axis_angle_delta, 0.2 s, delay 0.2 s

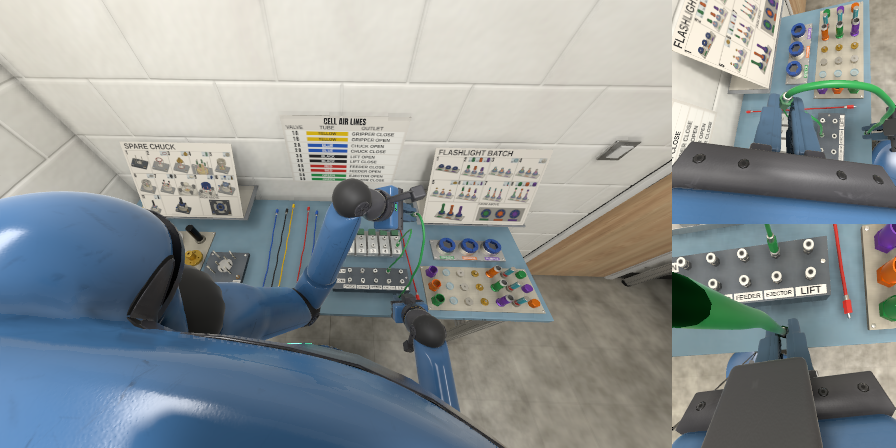R 383 -85 970, 52 24 -82, 42 -91 0, 11. L 494 -17 1273, 55 -55 -63, -83 -29 -47, 12. Base. Head 22 55. Camera 97 27 1733, 53 21 -82, 37 -93 0

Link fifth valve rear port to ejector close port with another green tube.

right position: 0.2 0.2 -0.1; rotation: 0.21 -0.73 -0.65 0.2; gripper: 0.0
left position: 0.7 0.3 -1.1; rotation: -0.37 0.93 0.00 1.5; gripper: 0.0
base: 0.0 0.0 0.0
head: -0.1 0.0
